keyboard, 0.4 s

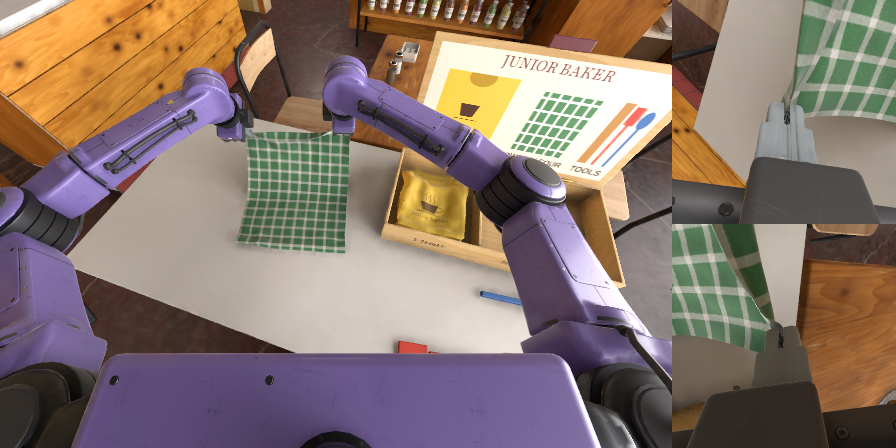R 17 460 556, 0 85 53, 1 -53 85, 2. L -240 480 556, 0 85 53, 0 53 -85, 3. Base. Head 0 60. Camera 639, 0 87 50, 100 0 0

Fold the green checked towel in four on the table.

R> s12 k2 x1 L> s12 k2 z2
